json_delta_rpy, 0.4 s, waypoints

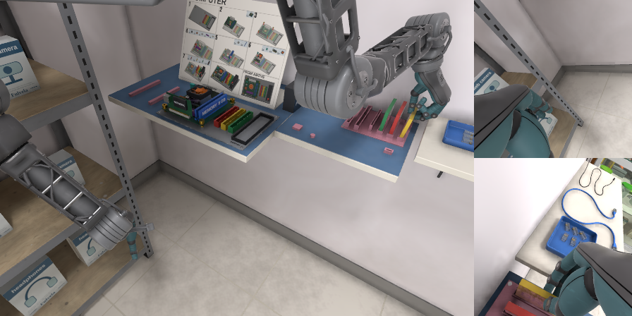R 384 -647 955, 25 18 -95, -44 -85 -28, 4, tips 15 38 123, 23 56 124, 6 58 125, -10 40 61. L 75 111 632, -1 0 -100, -88 -48 1, 96, tips 15 12 123, 21 -106 124, 4 -106 125, -13 -107 122. Camera -371 -267 1364, 76 11 -64, 15 -99 0

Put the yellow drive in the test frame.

{"right": {"position": {"x": 1.0, "y": 1.8, "z": 27.3}, "rotation": {"roll": 0.6, "pitch": -0.3, "yaw": 0.0}, "grip": 0.00, "thumb": {"thumb_x": 5.1, "thumb_y": 32.8, "thumb_z": -16.9}, "index": {"index_x": -2.8, "index_y": -16.9, "index_z": -6.9}, "middle": {"middle_x": -1.6, "middle_y": -19.0, "middle_z": -10.0}, "ring": {"ring_x": 0.0, "ring_y": 1.2, "ring_z": -4.7}}, "left": {"position": {"x": 0.3, "y": 0.5, "z": 0.0}}}
